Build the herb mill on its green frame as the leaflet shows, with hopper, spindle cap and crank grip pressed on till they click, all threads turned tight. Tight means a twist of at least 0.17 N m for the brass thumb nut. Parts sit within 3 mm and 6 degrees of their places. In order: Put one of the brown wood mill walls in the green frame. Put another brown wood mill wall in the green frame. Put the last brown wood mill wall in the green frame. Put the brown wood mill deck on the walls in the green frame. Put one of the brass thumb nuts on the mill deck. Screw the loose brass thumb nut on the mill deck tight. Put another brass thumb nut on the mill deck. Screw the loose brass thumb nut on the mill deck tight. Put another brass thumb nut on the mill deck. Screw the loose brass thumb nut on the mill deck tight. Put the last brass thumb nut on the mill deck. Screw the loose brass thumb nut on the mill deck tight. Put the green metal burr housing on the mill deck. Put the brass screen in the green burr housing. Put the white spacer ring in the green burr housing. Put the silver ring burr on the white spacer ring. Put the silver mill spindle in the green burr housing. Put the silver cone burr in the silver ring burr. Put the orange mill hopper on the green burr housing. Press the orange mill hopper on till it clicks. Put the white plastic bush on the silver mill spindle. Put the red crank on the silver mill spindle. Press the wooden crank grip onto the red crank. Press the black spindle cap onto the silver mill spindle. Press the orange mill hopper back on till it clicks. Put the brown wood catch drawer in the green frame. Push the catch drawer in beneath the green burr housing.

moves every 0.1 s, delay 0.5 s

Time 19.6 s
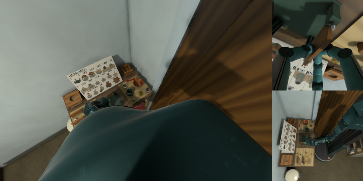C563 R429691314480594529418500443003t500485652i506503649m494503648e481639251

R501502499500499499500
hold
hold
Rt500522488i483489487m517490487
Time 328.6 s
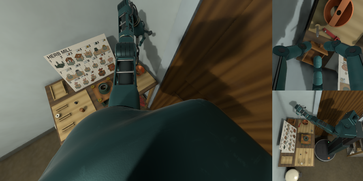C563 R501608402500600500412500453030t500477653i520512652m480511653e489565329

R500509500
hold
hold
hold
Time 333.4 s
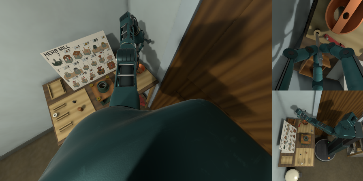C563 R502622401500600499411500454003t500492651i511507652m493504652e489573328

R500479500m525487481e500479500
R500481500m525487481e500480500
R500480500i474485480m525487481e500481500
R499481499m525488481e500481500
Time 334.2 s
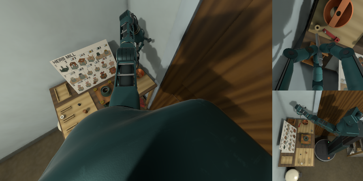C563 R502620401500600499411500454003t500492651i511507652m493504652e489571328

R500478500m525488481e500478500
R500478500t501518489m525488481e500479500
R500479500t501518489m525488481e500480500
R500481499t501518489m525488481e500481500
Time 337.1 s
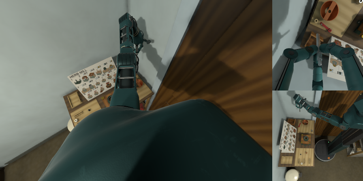C563 R500623399500600500413500450003t500492652i511507652m493504652e488577327

R472515464499480500500t501518489m525490482
R471516464499480500500t501518489m525490482
R471516464500481501500t501518489m525490482
R471515463500481501500t501518489m525490482
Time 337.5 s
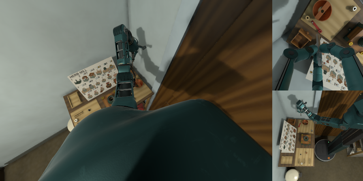C563 R489629384501600500431501428003t500492652i511507652m493504652e483604314

R472515463499480501500t501518489m525490482
R471515463499480500500t501518489m525490482
R472516464499480500500t501518489m525490482
R471516464499480500500t501518489m525490482
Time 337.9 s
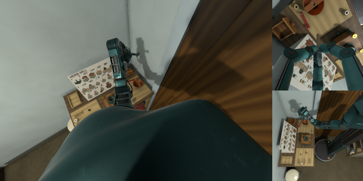C563 R477636369501600500453501412003t500492652i511507652m493504652e480617301

R471515464499481501500t501518489m525490482
R471515463500481501500t501518489m525490482
R472515463500481501500t501518489m525490482
R473516464499480500500t501518489m525490482
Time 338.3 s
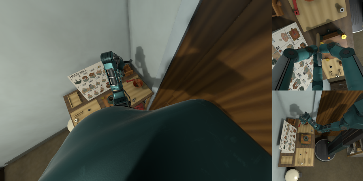C563 R466641356501600500476500403003t500492652i511507652m493504652e478624292

R474517467499481500500t501518489m525490482
R477521471499484500500t501518489m525490482
R482523477500488501500t501518489i474484479m525490482
R489524485500493501500t501518489m525490482
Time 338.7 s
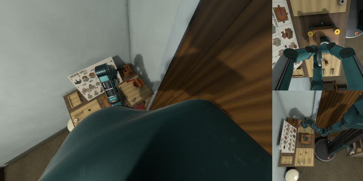C563 R455648341500600500504500400003t500492652i511507652m493504652e477632279

R494523492500496501500t501518489m525491482
R498518498t501518489m525491482
R500511500t501518489m525491482
R500504501t501518489m525491483
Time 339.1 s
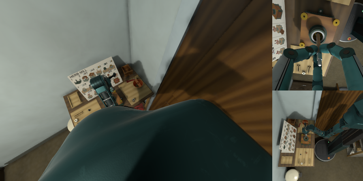C563 R444657327501600500530500405003t500492652i511507652m493504652e479637265

R500501500t501518489m525491483
Rt501518489m525491483
Rt501518489m525491483
R500501500t501518489m525491483
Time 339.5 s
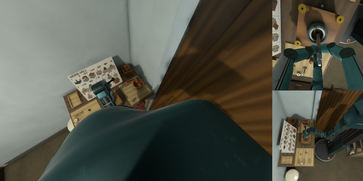C563 R442664325500600500533500406003t500492652i511507651m493504652e481638261

R499504500500499499500t501518489m525491483
R498508500500499498500t501518489m525491483
R497509500t501518489m525491483
R498509499t501518489i474484479m525491483
R500509499t502518489m525491483
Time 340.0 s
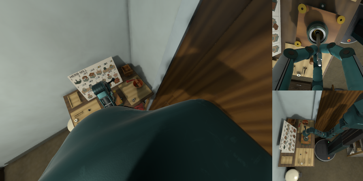C563 R442665325500600500533500406003t500492652i511507651m493504652e481638260

R501509500t502518489i474484479m525491483
R500508500t502518489i474484479m525491483
R500506500t502518489i474484479m525491483
R500506500t502518489i474484479m525491483
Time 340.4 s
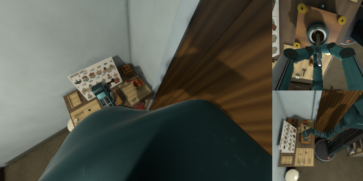C563 R442668325502600500534499406003t500492652i511507651m493504652e481638260

R500505500t502517489i474484479m525491483
R500503500t502517489i474484479m525491483
R500501500t502517489i474484479m525491483
Rt502517489i474484479m525491483
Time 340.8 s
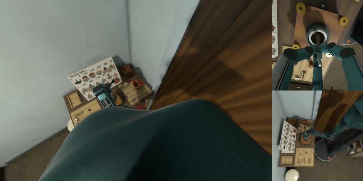C563 R442671325502600500534499406003t500492652i511507651m493504652e482639259

Rt502517489i474484479m525491483
Rt501512494i482489488m517494490
Rt500503499i495497498m504499498
Rt500499500i501500500m499500500
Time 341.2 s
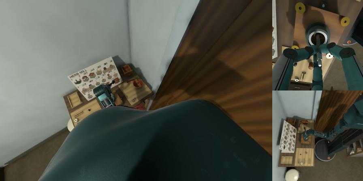C563 R442673325502600500534499406003t500492651i511507651m493504652e482639258

Rt500499500m499501500
Rt500498499i501501499m499501499
Rt500498499i501501499m498501499
Rt500492500i506503500m493504500
Rt500492501i507504501m492504501
Rt500494501i504503501
Rt500497500i501500500
Ri498499500
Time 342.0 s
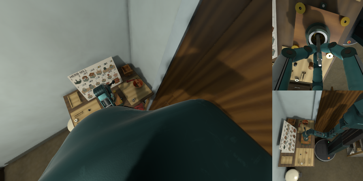C563 R442673325502600500534499406009t500489651i514508651m490506652e482639258

Rt500499500
hold
hold
hold
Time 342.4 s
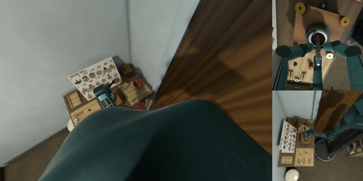C563 R442673325502600500534499406024t500481652i519511652m483510652e482639258

R500488500t500496500i504502500m496502500
R500475500t500495500i505503500m495503500
R501460501m496502500
R505457501500501500500
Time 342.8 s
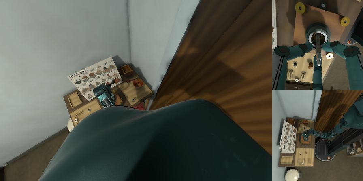C563 R442673325502600500534499406024t500480652i518510652m483510653e482639258

R520474503500506500500
R536500505500510500500
R545522507499513500500
R545532507500513500500
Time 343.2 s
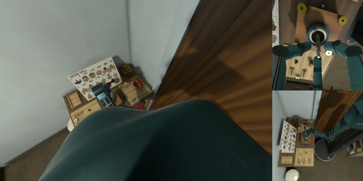C563 R442664325502600500534500406033t500475652i522512652m479512653e480638261

R544537506500513500500
R543538506500513500500
R542538507500513500500
R543538507501513499500
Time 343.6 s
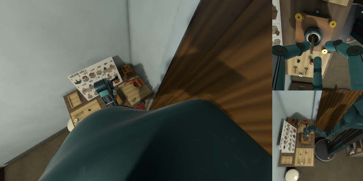C563 R454661327501600500523500403034t500475652i522513652m478513653e484638260

R543537507501513499500
R542536506501513500500
R535534505501511500500
R526531504501508500500
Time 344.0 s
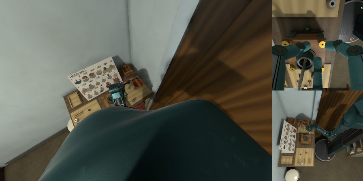C563 R471676330500600499504499400034t500475652i522513652m478513653e490640253

R515525503
R506518501500502499500
R501509500
R500503500
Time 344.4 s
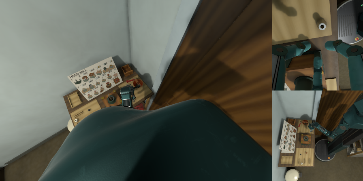C563 R488691332500600499487499401034t500475652i522513652m478513653e492640250

R500500500501500500500
hold
hold
R501507499
